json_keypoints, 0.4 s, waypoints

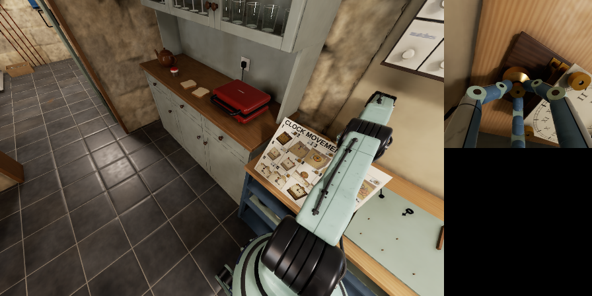R 71 -703 892, 0 3 -100, 13 99 3, 21, tips 0 -19 148, 15 9 148, -17 9 148. Base. Camera 32 160 1529, 51 -42 -75, -64 -77 0
{"arm": {"points": [70.0, -706.6, 1011.9, 67.8, -723.7, 891.4, 73.3, -682.9, 892.5], "thumb": [0.0, -19.1, 147.7], "index": [15.4, 8.5, 147.9], "middle": [-16.5, 9.5, 147.8]}, "base": [0.0, 0.0, 0.000]}

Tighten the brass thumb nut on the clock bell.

{"arm": {"points": [70.2, -706.6, 1011.3, 61.3, -710.7, 891.1, 80.2, -697.0, 891.6], "thumb": [0.0, -1.4, 138.3], "index": [-4.5, -2.7, 134.2], "middle": [3.1, -2.4, 135.0]}, "base": [0.0, 0.1, 0.000]}
